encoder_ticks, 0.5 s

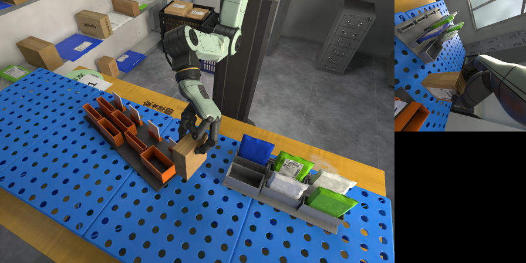R joints 12 17 103 33 -82 -87, 688 -21 282, 53 -19 -82, 34 94 0, 40, tips 20 24 149, 31 84 150, 8 83 150, -13 50 69. Torso joints 730. Camera 1048 94 774, -62 -18 -76, -29 96 1
2186,2240,3218,2421,1111,1054,40,20,24,149,31,84,150,8,83,150,-13,50,69,730

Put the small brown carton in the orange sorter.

2086,2223,3292,1994,1187,1544,25,21,49,143,30,70,147,7,70,145,-14,51,68,730
